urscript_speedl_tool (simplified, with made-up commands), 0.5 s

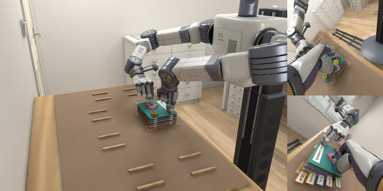R 23 442 976, 17 86 -48, 29 -51 -81, 0, tips 21 44 81, 17 50 125, 6 43 75, -10 40 66, -22 39 60. L 101 444 913, 0 100 1, 3 1 -100, 17, tips 17 -31 124, 24 -62 125, 6 -63 125, -10 -43 56, -22 -41 51. Base. Camera 518, -1 39 92, 100 2 0

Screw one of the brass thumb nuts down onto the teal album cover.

right: speedl(in_tool([0.000, 0.000, 0.000, 0.00, 0.00, 0.00]), a=5)
right: rq_move(255)
right: set_thumb([0.000, 0.000, 0.000])
right: set_index([0.000, 0.000, 0.000])
right: set_middle([0.000, 0.000, 0.000])
right: set_ring([0.000, 0.000, 0.000])
right: set_little([0.000, 0.000, 0.000])
left: speedl(in_tool([0.000, 0.001, 0.002, -0.01, 0.00, 1.31]), a=5)
left: rq_move(250)
left: set_thumb([0.000, 0.000, 0.000])
left: set_index([0.000, 0.000, 0.000])
left: set_middle([0.000, 0.000, 0.000])
left: set_ring([0.000, 0.000, 0.000])
left: set_little([0.000, 0.000, 0.000])
set_base([0.000, 0.000, 0.000])
